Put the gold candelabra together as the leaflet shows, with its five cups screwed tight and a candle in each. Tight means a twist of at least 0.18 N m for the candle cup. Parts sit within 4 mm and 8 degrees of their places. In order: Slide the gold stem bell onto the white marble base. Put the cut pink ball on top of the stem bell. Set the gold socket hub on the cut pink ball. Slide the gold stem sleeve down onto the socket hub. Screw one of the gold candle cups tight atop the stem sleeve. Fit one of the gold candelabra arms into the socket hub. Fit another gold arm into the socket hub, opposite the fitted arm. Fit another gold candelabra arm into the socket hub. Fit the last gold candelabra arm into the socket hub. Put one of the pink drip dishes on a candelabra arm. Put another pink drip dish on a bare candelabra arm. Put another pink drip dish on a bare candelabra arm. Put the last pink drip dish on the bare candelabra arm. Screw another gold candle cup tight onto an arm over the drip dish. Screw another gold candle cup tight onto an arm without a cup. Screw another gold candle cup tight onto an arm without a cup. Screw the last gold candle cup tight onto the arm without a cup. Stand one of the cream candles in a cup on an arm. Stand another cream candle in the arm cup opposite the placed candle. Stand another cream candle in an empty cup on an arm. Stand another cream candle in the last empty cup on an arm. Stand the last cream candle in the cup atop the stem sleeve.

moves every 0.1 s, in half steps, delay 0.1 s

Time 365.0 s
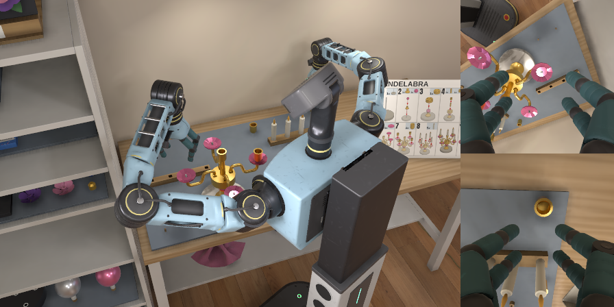C543 R578792653499600498595502532040t519472631i519529631m481528631r481472631e609722584 L452731503503599510403500524065t518540631i519459631m481460631r481540631e436705428

R506512511
hold
hold
R500498497502500499500
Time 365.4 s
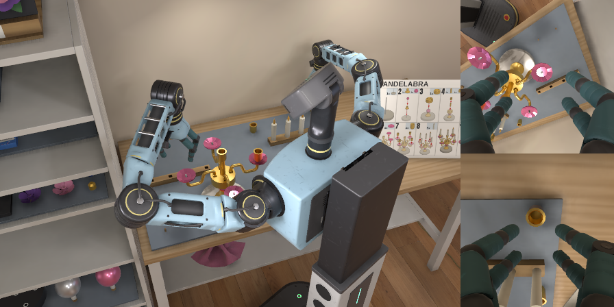C543 R580795656499600499595501530040t519472631i519529631m481528631r481472631e605725585 L452731503503599510403500524065t518540631i519459631m481460631r481540631e436705428

hold
R500498497
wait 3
R499498496
hold
hold
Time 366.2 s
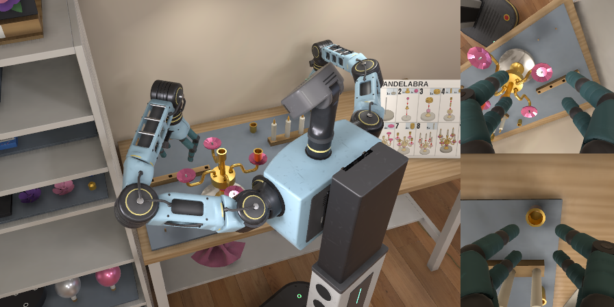C543 R580795656500600500595500530040t519472631i519529631m481528631r481472631e606724585 L452731503503599510403500524065t518540631i519459631m481460631r481540631e436705428

R500496497
hold
hold
R498516497
R496536495
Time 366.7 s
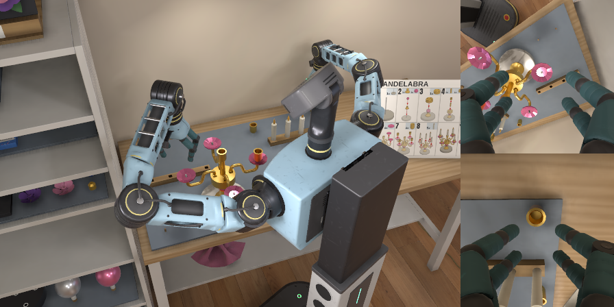C543 R580795656500600500595500530040t519472631i519529631m481528631r481472631e606724585 L452731503503599510403500524065t518540631i519459631m481460631r481540631e436705428

R495558494
R496568495
R499564496
R500550497
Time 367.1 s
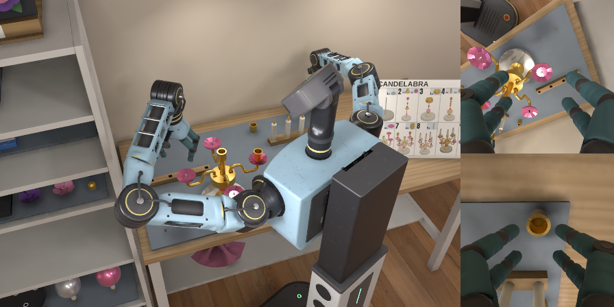C543 R579805655500600500595500530040t519472631i519529631m481528631r481472631e604728585 L452731503503599510403500524065t518540631i519459631m481460631r481540631e436705428

R500528497
hold
hold
hold
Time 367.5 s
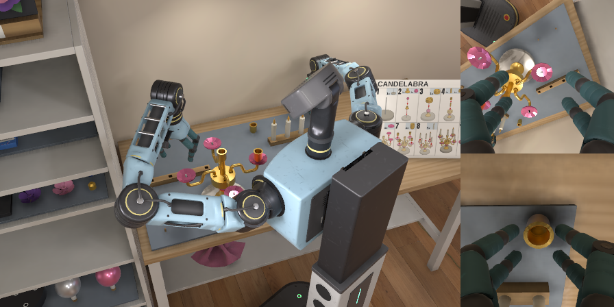C543 R579811655500600500595500530040t519472631i519529631m481528631r481472631e602732586 L452731503503599510403500524065t518540631i519459631m481460631r481540631e436705428

Rt500506500i500494500m500494500r500506500
Rt500512500i500488500m500488500r500512500
Rt500512500i500488500m500488500r500512500
Rt500503499i500496499m500495499r500505499
Rt500509496i500483494m500486494r500514494
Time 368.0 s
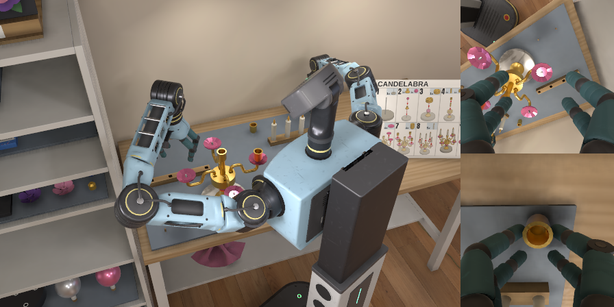C543 R579810655500600500595500530026t519480632i519522632m481519631r481481631e602732586 L452731503503599510403500524065t518540631i519459631m481460631r481540631e436705428

Rt500519491i500469485m500474486r500526486
R500496497t500525488i500462478m500468480r500532480
R499480496m500477485r500523485
R496458491500496500500t500526488i500460477m500477486r500523486
